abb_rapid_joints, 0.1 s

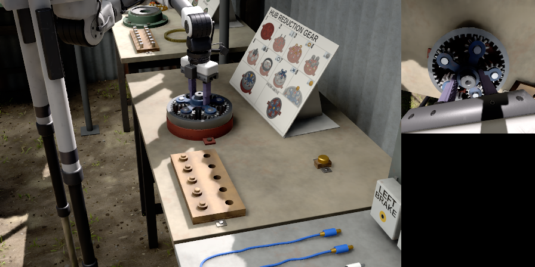R joints -37 96 92 137 87 84 65, 522 -170 89, 0 0 -100, 27 -96 0, 46. Torso joints 679. Base. Camera -103 -1331 726, 41 76 -50, 88 -48 -1
MoveAbsJ [-37.3,96.3,92.0,137.1,87.3,84.1,64.6], vmax, fine, tool0;
g_MoveTo 46.3;
Set_torso [679.3];
Set_base [0.0,0.0,0.0];

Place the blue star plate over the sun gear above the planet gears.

MoveAbsJ [-37.3,96.2,92.4,137.0,87.7,84.0,64.6], vmax, fine, tool0;
g_MoveTo 36.2;
Set_base [0.0,0.1,0.0];
